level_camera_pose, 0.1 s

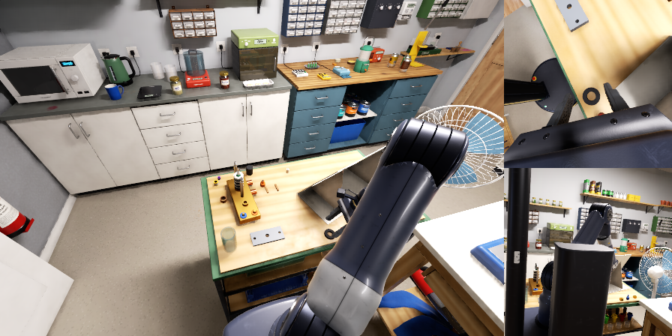R 299 686 426, -47 88 -2, -5 0 100, 60. Base. Camera 759, 0 68 73, 100 0 0
R575672357453588498495500600060 B500500500

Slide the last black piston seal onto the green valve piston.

R575677356453588498495500600060
